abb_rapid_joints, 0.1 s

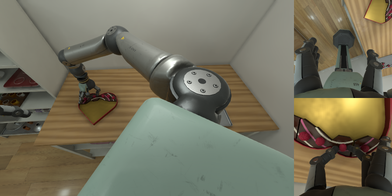R joints 89 29 -114 60 -68 12 67, 646 -286 834, 0 1 -100, 55 83 1, 21, tips 0 -21 145, 23 94 136, 0 18 147, -23 87 141. L joints 148 19 -109 111 -71 51 -88, 408 48 1225, 0 0 -100, 0 -100 0, 126, tips 0 76 145, 23 -74 147, 0 -74 147, -23 -74 147. Torso joints 746. Base. Head -60 54. Camera 92 -64 1462, 29 -50 -81, -87 -50 0
T_ROB_R: MoveAbsJ [88.9,28.6,-113.7,59.7,-67.7,11.6,67.1], vmax, fine, tool0;
T_ROB_R: g_MoveTo 21.1;
T_ROB_R: Set_thumb [0.0,-20.7,145.1];
T_ROB_R: Set_index [23.0,94.3,136.3];
T_ROB_R: Set_middle [0.0,18.0,147.3];
T_ROB_R: Set_ring [-23.0,86.7,140.9];
T_ROB_L: MoveAbsJ [147.7,18.6,-108.7,110.8,-70.9,51.2,-88.2], vmax, fine, tool0;
T_ROB_L: g_MoveTo 126.1;
T_ROB_L: Set_thumb [0.0,75.7,144.9];
T_ROB_L: Set_index [23.0,-74.0,146.6];
T_ROB_L: Set_middle [0.0,-74.0,146.6];
T_ROB_L: Set_ring [-23.0,-74.0,146.6];
Set_torso [745.8];
Set_base [0.0,0.0,0.0];
Set_head [-60.1,54.4];

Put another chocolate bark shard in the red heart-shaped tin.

T_ROB_R: MoveAbsJ [89.4,28.9,-113.5,60.2,-68.2,11.6,67.2], vmax, fine, tool0;
T_ROB_R: g_MoveTo 22.0;
T_ROB_R: Set_thumb [0.0,-21.3,145.1];
T_ROB_R: Set_index [23.0,100.3,131.2];
T_ROB_R: Set_middle [0.0,18.5,147.2];
T_ROB_R: Set_ring [-23.0,97.9,132.7];
Set_head [-60.0,54.4];
